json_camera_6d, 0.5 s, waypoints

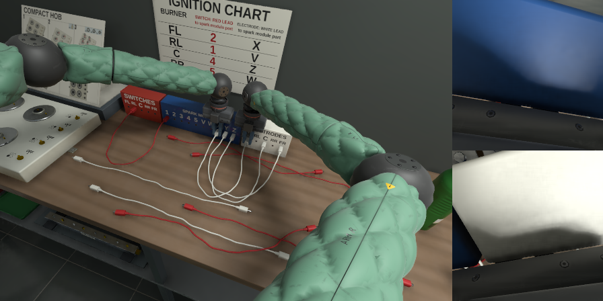R 85 -41 937, -7 72 69, 94 27 -19, 14. L -37 -76 962, -7 72 69, 94 27 -19, 14. Base. Camera 663, 7 -72 -69
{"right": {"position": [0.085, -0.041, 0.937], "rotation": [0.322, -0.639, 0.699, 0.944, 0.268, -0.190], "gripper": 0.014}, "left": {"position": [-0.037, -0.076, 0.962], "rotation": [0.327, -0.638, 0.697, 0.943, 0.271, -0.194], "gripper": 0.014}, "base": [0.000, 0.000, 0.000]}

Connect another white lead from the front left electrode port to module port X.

{"right": {"position": [0.087, -0.043, 0.940], "rotation": [0.323, -0.645, 0.693, 0.944, 0.271, -0.187], "gripper": 0.029}, "left": {"position": [-0.036, -0.078, 0.965], "rotation": [0.319, -0.647, 0.693, 0.945, 0.267, -0.186], "gripper": 0.029}, "base": [0.000, 0.000, 0.000]}
